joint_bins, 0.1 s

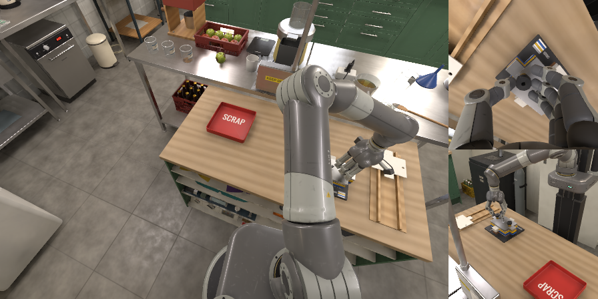R joints -21 64 -66 106 48 73 140, 538 -239 967, 0 0 -100, -58 81 0, 29, tips 0 -26 176, 30 23 178, 0 26 178, -30 23 177. Torso joints 873. Base. Camera 8 175 1729, 53 14 -83, 26 -97 0

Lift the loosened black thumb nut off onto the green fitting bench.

132 121 135 128 123 119 95 19 128 132 125 128 125 127 128 125 126 128 125 127 128 128 128 128
